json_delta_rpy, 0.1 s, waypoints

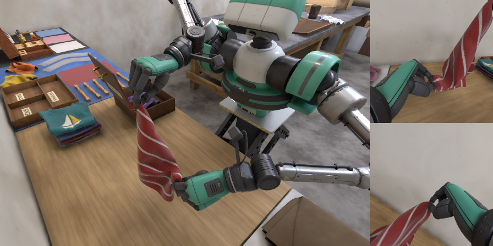R 564 9 371, 61 0 -79, 79 11 60, 0, tips 14 44 122, 17 53 124, 6 45 63, -10 42 56, -22 42 51. L 544 125 167, 11 -75 -66, -99 1 -17, 0, tips 15 -41 123, 17 -55 124, 7 -45 63, -10 -43 56, -22 -42 51. Base. Camera 749 384 641, -51 -59 -63, -75 66 0

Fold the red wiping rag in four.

{"right": {"position": {"x": 0.1, "y": -0.1, "z": -0.1}, "rotation": {"roll": 0.5, "pitch": 0.5, "yaw": 0.4}, "thumb": {"thumb_x": 7.9, "thumb_y": 35.7, "thumb_z": -23.5}, "index": {"index_x": 8.0, "index_y": -37.5, "index_z": -26.0}, "middle": {"middle_x": -0.1, "middle_y": -0.9, "middle_z": 0.4}, "ring": {"ring_x": -0.2, "ring_y": -0.3, "ring_z": 0.2}, "little": {"little_x": 0.7, "little_y": -0.8, "little_z": 0.6}}, "left": {"position": {"x": -0.1, "y": 0.2, "z": 0.5}, "rotation": {"roll": 0.3, "pitch": 0.1, "yaw": 0.0}, "thumb": {"thumb_x": 6.7, "thumb_y": -38.4, "thumb_z": -24.1}, "index": {"index_x": 7.5, "index_y": 34.9, "index_z": -22.5}, "middle": {"middle_x": 0.0, "middle_y": 0.0, "middle_z": -0.1}, "ring": {"ring_x": -0.1, "ring_y": -0.2, "ring_z": -0.3}, "little": {"little_x": 0.7, "little_y": 0.3, "little_z": 0.8}}, "base": {"forward": -0.3, "left": -0.4, "turn_left": 0.0}}
